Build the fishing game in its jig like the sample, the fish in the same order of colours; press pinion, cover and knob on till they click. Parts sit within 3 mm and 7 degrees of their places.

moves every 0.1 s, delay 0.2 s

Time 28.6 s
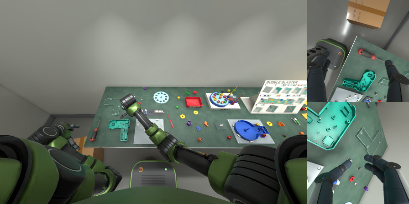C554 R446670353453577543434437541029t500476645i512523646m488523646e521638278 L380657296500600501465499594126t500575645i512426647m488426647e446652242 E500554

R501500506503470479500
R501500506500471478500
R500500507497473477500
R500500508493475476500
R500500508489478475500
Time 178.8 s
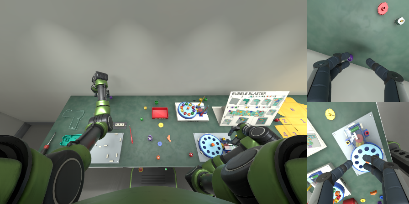C554 R620657298500600501467500405023t500479645i512520646m488520646e556652243 L390672392501599512401503484038t500528645i512473647m488473647e428625305 E500554

L502502517502517500500
R500499499 L501501508
hold
hold
hold
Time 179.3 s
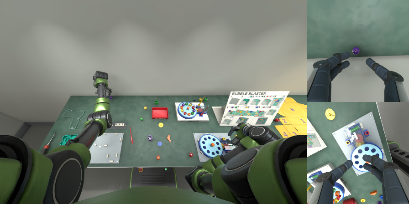C554 R620657298500600500467500405023t500479645i512520646m488520646e556652243 L391673401505599512401503516038t500528645i512473647m488473647e428622308 E500554

L502507500501497499500
L504515502501493499500
L506524503501489499500
L506528504501488500500
L505528502500490500500
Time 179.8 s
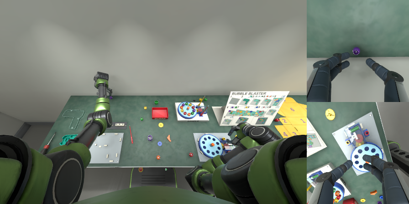C554 R620657298500600500467500405023t500479645i512520646m488520646e556652243 L392678402505599514401504509038t500528645i512473647m488473647e428621309 E500554

L504526501500493500500
L502522500
L502519499
L501511500
L500505499
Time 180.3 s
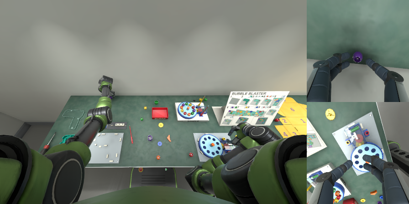C554 R620657298500600500467500405023t500479645i512520646m488520646e556652243 L394689403504599514400504499038t500528645i512473647m488473647e428618312 E500554

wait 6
L500498499
hold
hold
hold
Lt500496500i500505500m500505500
hold
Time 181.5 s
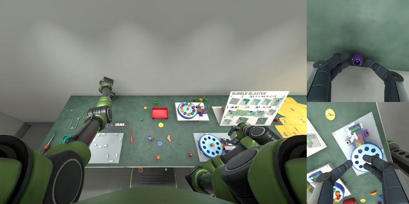C554 R620657298500600500467500405023t500479645i512520646m488520646e556652243 L393691403504599514400504499038t500528645i512473647m488473647e428617313 E500554

Lt500495500i500505500m500505500
Lt500496500i500505500m500505500
Lt500496500i500505500m500505500
Lt500496500i500505500m500505500
Lt500496500i500505500m500505500
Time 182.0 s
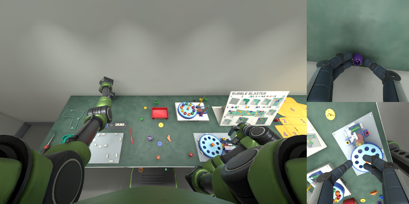C554 R620657298500600500467500405023t500479645i512520646m488520646e556652243 L393691403504599514400504499024t500522645i512480647m488480647e428617313 E500554

Lt500496500i500505500m500505500
Lt500501500i500500499m500505500
Lt500497499i500503499m500502499
Lt500494498i500504498m500503498
Lt500495498i500503499m500501498
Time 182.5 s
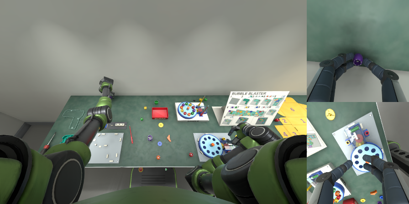C554 R620657298500600500467500405023t500479645i512520646m488520646e556652243 L393691403504599514400504499020t500520646i512483647m488485647e428617313 E500554

Lm500502499
Lt500496499
hold
hold
L501487498500499500500
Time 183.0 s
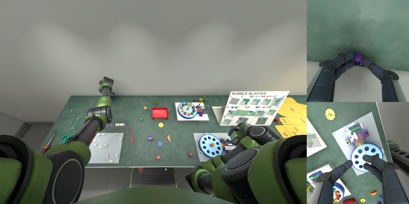C554 R620657298500600500467500405023t500479645i512520646m488520646e556652243 L393691403504599514400504499019t500519645i512483646m488484646e428617313 E500554

L503475497500498500500i500504499m500504499
L515465492500494500500
L528463485500490500500
L543472477500485500500t500495499
L553483473500483500500t500495498i500504499
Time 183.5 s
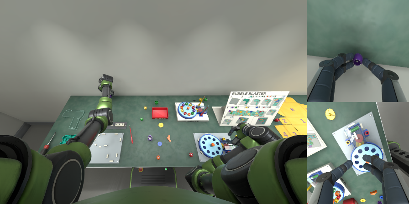C554 R620657298500600500467500405023t500479645i512520646m488520646e556652243 L398681401503599515400504493018t500519645i512483646m488484646e431622309 E500554

L559491470500481500500
L560494469500480500500i500505499m500504499
L560495469503481500500
L560496469507483500500
L560496468514488499500
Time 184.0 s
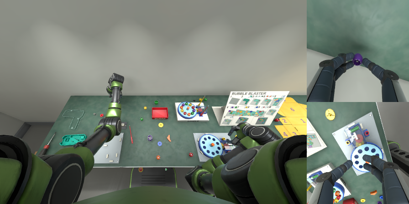C554 R620657298500600500467500405023t500479645i512520646m488520646e556652243 L422676389498599517406504466018t500519645i512483647m488484647e443632300 E500554

L560496467520492498500
L559496466524493495500
L558495466525491492500
L557496467524488486500
L556496468522485482500
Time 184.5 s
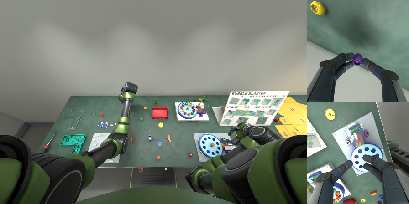C554 R620657298499600500467500405023t500479645i512520646m488520646e556652243 L448674376498590544413520455018t500519645i512483647m488484647e451644278 E500554

L553497470519483477500
L549497473516481474500
L544497476512480472500
L540497478508479471500
L536497480503479470500
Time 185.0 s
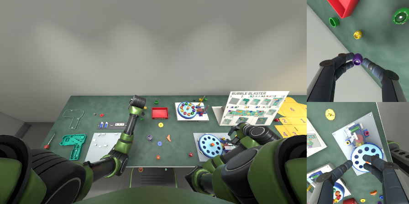C554 R620657298499600500467500405023t500479645i512520646m488520646e556652244 L472672365508572569439559446018t500519645i512483647m488484647e451650259 E500554

L535497482500478470500
L533497483496478471500
L533496483493478472500
L532496483490478473500
L532496483487477474500
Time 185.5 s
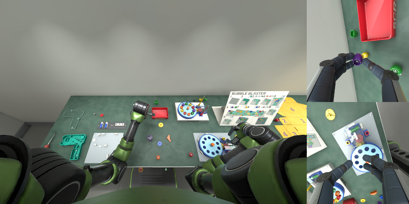C554 R620657298499600500467500405023t500479645i512520646m488520646e556652244 L488670357514567573490575434018t500519645i512483647m488484647e450651254 E500554

L534496483483478476500
L535496482480478478500
L538495481477479481500
L541495480475480483500
L546494478472481487500
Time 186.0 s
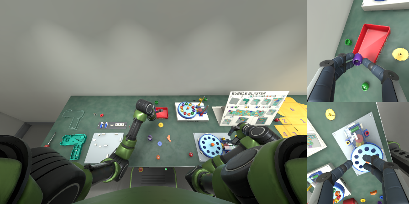C554 R620657298499600500467500405023t500479645i512520646m488520646e556652244 L504669350516578560538551423018t500519645i512483647m488484647e453650258 E500554

L550494476471482490500
L555493474471484495500
L558493473472487500500
L559493472475490505500
L559494471478493509500
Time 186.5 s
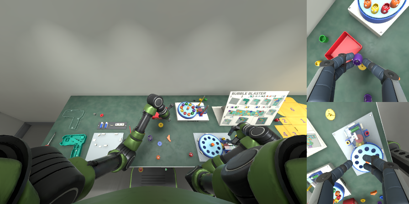C554 R620657298500600500467500405023t500479645i512520646m488520646e556652243 L527667339515595527563512424018t500519645i512483647m488484647e463645271 E500554

L559494471481496512500
L559494471483497514500
L558493471487498515500
L554494473490499514500
L544495477494498510500
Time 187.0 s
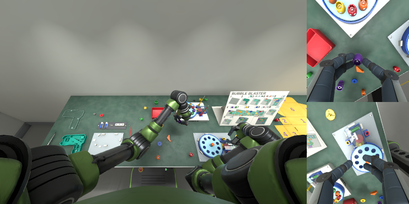C554 R620657298500600500467500405023t500479645i512520646m488520646e555652243 L552665326495600499568502427018t500519645i512483647m488484647e484633281 E500554

L531496483497496505500
L517497490
hold
hold
hold
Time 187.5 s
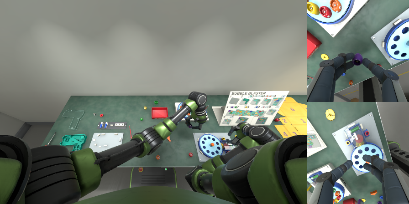C554 R619657298499600500467500405023t500479645i512520646m488520646e555652243 L566664320486599493571505429018t500519645i512483647m488484647e495626283 E500554

hold
hold
hold
hold
L498500500
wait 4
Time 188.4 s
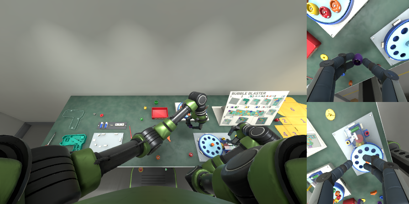C554 R620657298499600500467500405023t500479645i512520646m488520646e555652243 L565664320487599493571504429018t500519645i512483647m488484647e495626283 E500554

B496494500
B489484500
L501499497 B482473500
B476463499
B471455499
B467450499
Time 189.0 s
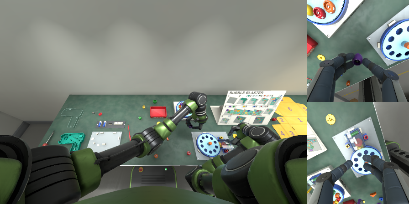C554 R621657297500600500467500405023t500479645i512520646m488520646e559652241 L566664319487599493571504429018t500519645i512483647m488484647e499626280 E500554

B466448499
B467449499
B469452500
B472458500
B476465499
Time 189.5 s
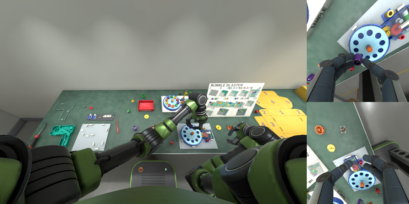C554 R619657298499600501467500405023t500479645i512520646m488520646e557652242 L565664320486599493571505429018t500519645i512483647m488484647e497626282 E500554

B483474499
R497499500500500499500 B490485500
R497499501
hold
L497499501500500499500
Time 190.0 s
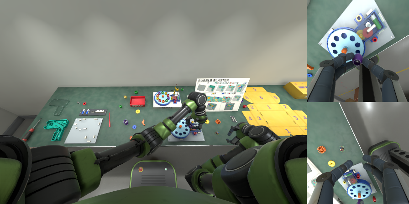C554 R618657299499600501467500405023t500479645i512520646m488520646e553652244 L564664320486599493571505429018t500519645i512483647m488484647e493626284 E500554

hold
Lt500496500i500506498
hold
hold
hold
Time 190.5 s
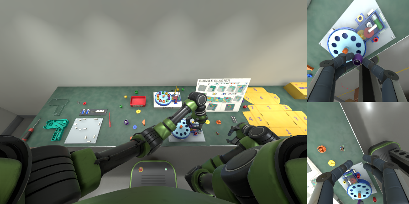C554 R620657298500600501467500405023t500479645i512520646m488520646e555652243 L566664320487599493571504429018t500519645i512484647m488484647e495626283 E500554

hold
hold
hold
hold
L500511498
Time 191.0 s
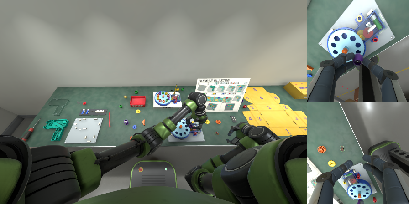C554 R620657298500600500467500405023t500479645i512520646m488520646e555652243 L565664320487599493571504429018t500519646i512484647m488485646e495626283 E500554

L501522498
L502529497
L503527498
L502518498
hold
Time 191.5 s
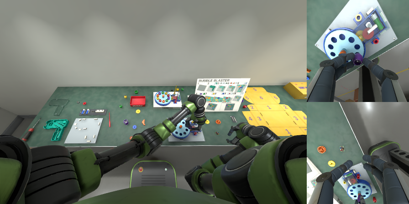C554 R620657298500600500467500405023t500479645i512520646m488520646e555652243 L566671319487599493571504429018t500519646i512484647m488485646e494627282 E500554

L499502499t500494498i500504499
hold
hold
L496506502
L493513504500499500500
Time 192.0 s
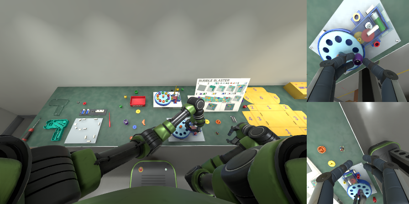C554 R620657298500600501467500405023t500479645i512520646m488520646e555652243 L567675319487599493571504429018t500519646i512484647m488485646e494627282 E500554

L492519504
L495519503
L497518501
L499515500
L499509499
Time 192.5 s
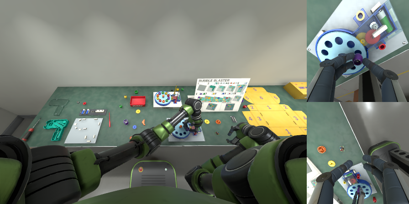C554 R620657298500600500467500405023t500479645i512520646m488520646e555652243 L565681321487599493571504430018t500519646i512484647m488485647e493628282 E500554

hold
hold
L499500499
hold
Lt500496498i500504498m500502499
Lt500499500i500501500m500501500
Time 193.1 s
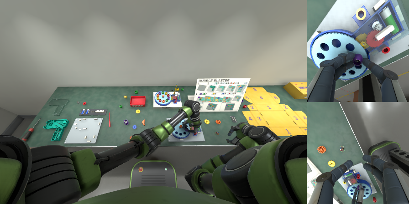C554 R620657298500600500467500405023t500479645i512520646m488520646e555652243 L565685321487599493571504430018t500519646i512484647m488485647e493628282 E500554

Lt500501500i500499500m500499500
Lt500502500i500498500m500498500
Lt500503500i500496500m500496500
Lt500503500
Lt500502500
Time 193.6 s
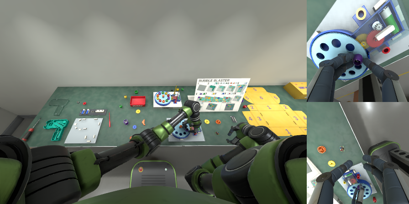C554 R620657298500600500467500405023t500479645i512520646m488520646e555652243 L565685321487599493571504430022t500521646i512482647m488483647e493628282 E500554

Lm500497500
Lm500497500
Lm500496500
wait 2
L499491499m500495501
L498483499501500499500
L498477499502500498500
L498477499503500498500t500499500m500500501
L495480502503500498500m500501500
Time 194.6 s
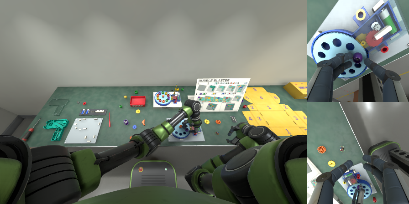C554 R620657298500600500467500405023t500479645i512520646m488520646e555652243 L565681321488599493571504430028t500523646i512479647m488478647e492629281 E500554

L490486504503500498500m500502500
L484492507503500498500
L480497509503500498500
L479499510503500498500
L479500510503500498500
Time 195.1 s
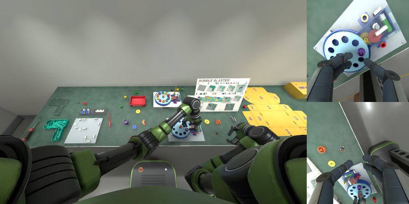C554 R620657298500600500467500405023t500479645i512520646m488520646e555652243 L561675323491600498571505430026t500522646i512479647m488479647e488632280 E500554

L479499511503501498500
L479500510503501498500
L480500510503500498500
L483501508503500499500
L488503505502500499500
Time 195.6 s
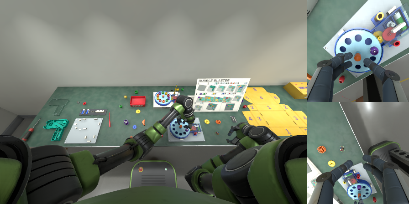C554 R620657298500600501467500405023t500479645i512520646m488520646e555652243 L552675328494600503571506430026t500522646i512479647m488479647e482636279 E500554

L494506502
L498509500
L499511499
L499513499
L498516500
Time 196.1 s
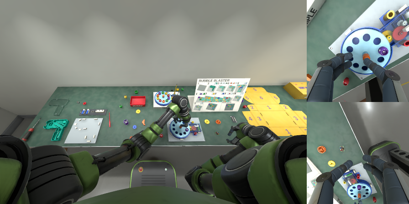C554 R620657298500600501467501405023t500479645i512520646m488520646e555652243 L549677330496600505571506430025t500521645i512479647m488479647e480637279 E500554

L498516501
L497516501t500504502
Lt500505503
Lt500506504
Lt500507505
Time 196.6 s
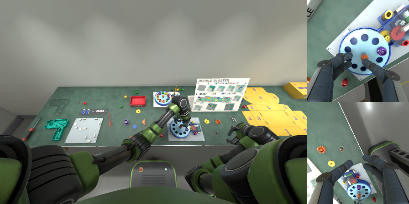C554 R620657299500600501467501405023t500479645i512520646m488520646e555652244 L550678330497600504571505430022t500518643i512479647m488479647e480637280 E500554

L496513502t500513505i500495500m500495500
L496505502t500517505i500494500m500494500
L496496501t500518504
L497484500501498503500t500518504
L496473500501496502500t500514502
L483465505501491501500t500499499
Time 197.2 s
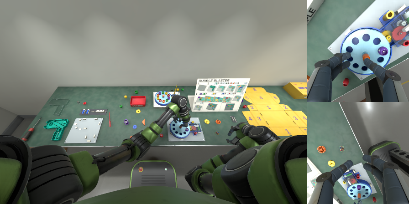C554 R620657298500600500467500405023t500479645i512520646m488520646e555652243 L549676330496600504571505430039t500530647i512474647m488474647e480637279 E500554

L467469510501485500500t500492498
L451481517500480500500t500491498
L444493521500477500500
L441501523500474500500
L440504522500472500500
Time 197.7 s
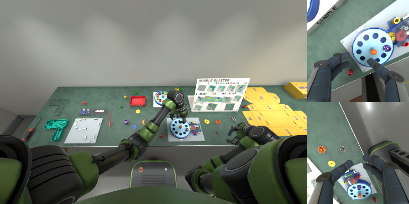C554 R620657298500600501467501405023t500479645i512520646m488520646e555652243 L537665334495600504583506445040t500530646i512473647m488473647e473640279 E500554

L440504522500470500500
L439504522500469500500
L439504522500468500500
L440504522500468500500
L440504523501467500500
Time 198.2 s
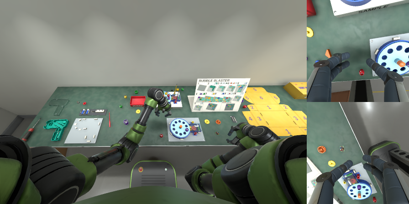C554 R620657298500600501467500405023t500479645i512520646m488520646e555652243 L511667344494600500599506486038t500529646i512473647m488473647e460645275 E500554

L440504522501466500500
L440504522501466500500
L440504522500466500500
L440504523500466500500
L439504523501466500500
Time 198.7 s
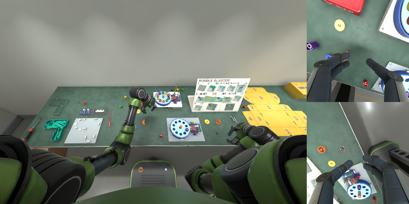C554 R620657298500600501467500405023t500479645i512520646m488520646e555652243 L484669354496600498593505536038t500529646i512473647m488473647e451647272 E500554

L439504522501467500500
L440504522501468500500
L440504522501469501500
L440504522501470501500
L440503522501472501500
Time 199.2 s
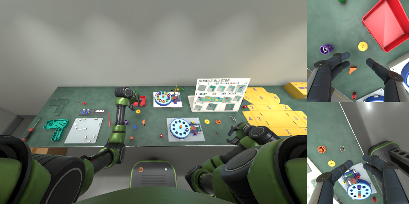C554 R620657298500600501467500405023t500479645i512520646m488520646e555652243 L458671364498600496564504577038t500529646i512473647m488473647e445647273 E500554

L441503522501474500500
L443503521501476500500
L446503520501479501500
L456503516500484501500
L468502512500490501500
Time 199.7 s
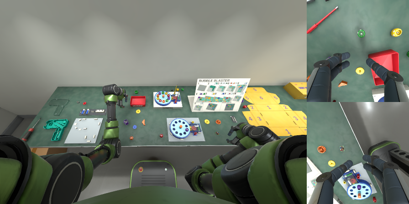C554 R620657298500600501467500405023t500479645i512520646m488520646e556652243 L432673374500600496527504596038t500529646i512473647m488473647e439644279 E500554

L482501506501494501500
hold
hold
L500499499
hold
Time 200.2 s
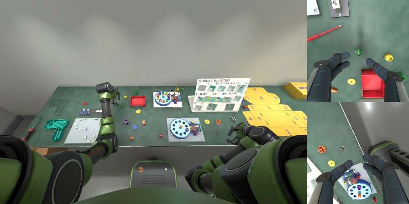C554 R620657298500600500467500405023t500479645i512520646m488520646e556652243 L421674378499600497515504599038t500529646i512473647m488473647e436643281 E500554

hold
hold
L501499499
hold
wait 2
L502513500
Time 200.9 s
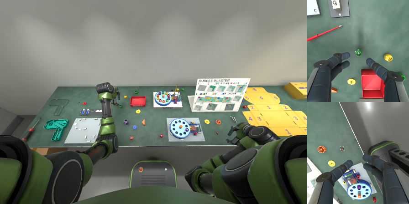C554 R620657298500600500467500405023t500479645i512520646m488520646e556652243 L422673378499600497515503599038t500529646i512473647m488473647e437643281 E500554

L504527501
L505535501499501499500
L504535501
L502531500
L501527499
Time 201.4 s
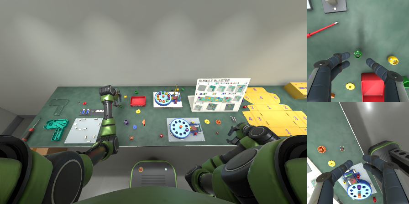C554 R620657298500600501467500405023t500479645i512520646m488520646e556652243 L423684379500600496515504599038t500529646i512473647m488473647e437643280 E500554

L500517499
hold
hold
hold
hold
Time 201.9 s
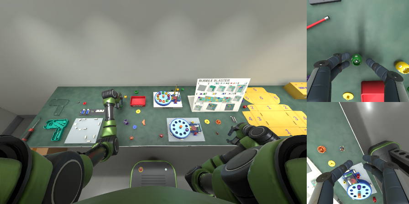C554 R620657298500600501467500405023t500479645i512520646m488520646e556652243 L423691379500600496516504599038t500528646i512473647m488473647e437644279 E500554

Lt500494500i500506500m500506500
hold
Lt500494500i500506500m500506500
Lt500494500i500506500m500506500
Lt500494500i500506500m500506500
Lt500494500i500506500m500506500
Lt500499500i500506500m500503500
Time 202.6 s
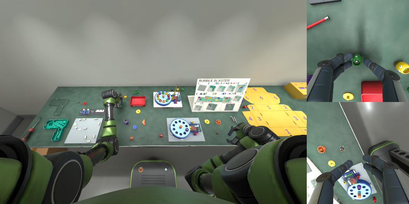C554 R620657298500600500467500405023t500479645i512520646m488520646e556652243 L423691379500600496515504599022t500520646i512481647m488481647e437644279 E500554

Lt500496498i500503498m500503498
Lt500493497i500505498m500505498
Lt500494498i500502499m500503499
Li500503499
Lm500503499
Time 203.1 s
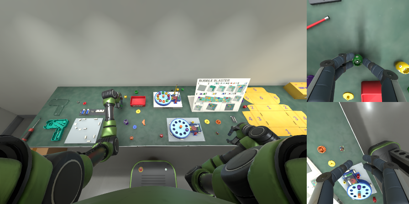C554 R620657298500600500467500405023t500479645i512520646m488520646e556652243 L423691379500600496515504599018t500518646i512484647m488483647e437644279 E500554

Lt500496499
hold
hold
L500487499
L503475498500501500500
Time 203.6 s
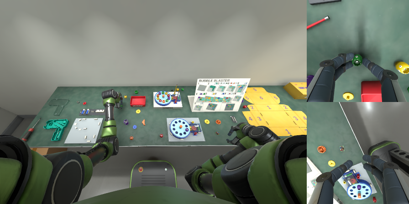C554 R620657298500600501467500405023t500479645i512520646m488520646e556652243 L423691379500600496515504599019t500518646i512483647m488483647e437644279 E500554

L514463493500506500500
L527460486500511500500
L542466479500515500500
L552475474500517500500t500495498
L557483472500519500500i500504498m500504498
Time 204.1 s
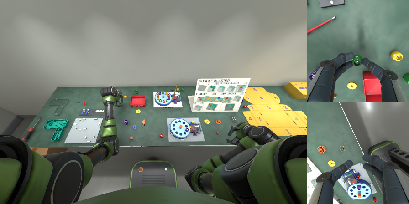C554 R620657298500600500467500405023t500479645i512520646m488520646e556652243 L429679376499600496523504597019t500518646i512483647m488483647e440645278 E500554

L559486471500521500500t500494498i500505498m500505498
L559486471499522500500
L559486471499523499500
L559486471499524499500
L559487471500525499500
